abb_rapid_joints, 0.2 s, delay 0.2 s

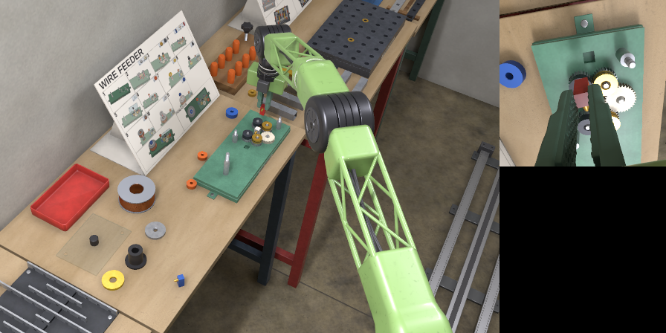R joints 17 71 39 0 70 37, 1127 -324 90, 0 0 -100, -81 -58 0, 13. Torso joints 717. Base. Camera -18 574 1352, 55 -42 -72, -53 -85 9
MoveAbsJ [16.9,70.6,39.2,0.1,70.2,37.3], vmax, fine, tool0;
g_MoveTo 12.7;
Set_torso [717.2];
Set_base [0.0,0.0,0.0];

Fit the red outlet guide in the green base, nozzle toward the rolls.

MoveAbsJ [17.8,72.6,38.3,0.2,68.9,42.0], vmax, fine, tool0;
g_MoveTo 0.0;
